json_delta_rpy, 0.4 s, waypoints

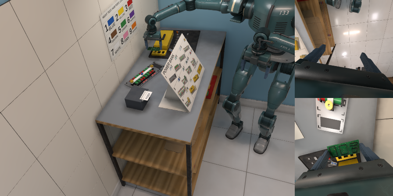R 359 -670 108, 0 0 -100, 39 -92 0, 93. L 410 67 223, 0 0 -100, 0 100 0, 110. Base. Camera 1459 401 1044, -49 -55 -68, -66 74 -13

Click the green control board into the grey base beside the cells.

{"right": {"position": {"x": 58.7, "y": 64.0, "z": -49.8}, "rotation": {"roll": -0.1, "pitch": 0.1, "yaw": -22.7}, "grip": 0.79}, "left": {"position": {"x": 0.2, "y": 0.1, "z": -0.1}}, "base": {"forward": 0.1, "left": 0.0, "turn_left": 0.0}}
